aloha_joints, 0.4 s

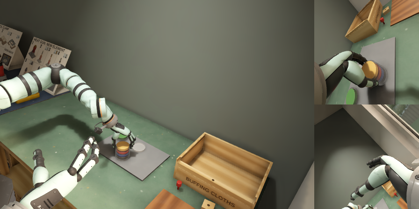R joints 27 63 36 128 -86 44 -115, 438 -258 407, 9 98 15, 96 -12 25, 81, tips 13 -10 103, 18 89 104, 3 90 105. L joints 103 65 -85 105 82 -71 87, 616 161 66, 0 1 -100, -100 10 0, 55, tips 13 -7 105, 17 -75 106, 3 -74 105. Torso joints 134. Base. Camera 481 -625 693, 29 84 -46, 96 -27 10
[1.797, 1.139, -1.491, 1.825, 1.438, -1.242, 1.516, 0.68, 0.013, -0.007, 0.105, 0.017, -0.075, 0.106, 0.003, -0.074, 0.105, 0.480, 1.101, 0.635, 2.230, -1.507, 0.764, -1.999, 1.00, 0.013, -0.010, 0.103, 0.018, 0.089, 0.104, 0.003, 0.090, 0.105, 0.134, 0.000, 0.000, 0.000]

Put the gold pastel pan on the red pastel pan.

[1.621, 1.162, -1.293, 1.584, 2.041, -1.000, 0.033, 0.50, 0.014, -0.040, 0.098, 0.017, -0.056, 0.105, 0.004, -0.060, 0.103, 0.484, 1.104, 0.632, 2.228, -1.508, 0.762, -1.995, 1.00, 0.013, -0.010, 0.103, 0.018, 0.089, 0.104, 0.003, 0.090, 0.105, 0.133, 0.000, 0.000, 0.001]
